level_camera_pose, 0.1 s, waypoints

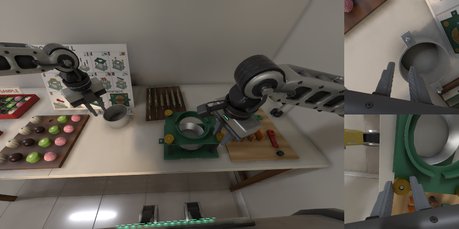R 154 321 187, 1 100 0, -36 1 93, 29. L -296 341 318, 0 100 1, 70 0 71, 25. Base. Camera 1295, 0 75 66, 100 0 0
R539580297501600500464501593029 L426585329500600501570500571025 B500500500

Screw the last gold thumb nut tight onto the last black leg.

R539580297501600500428501569039
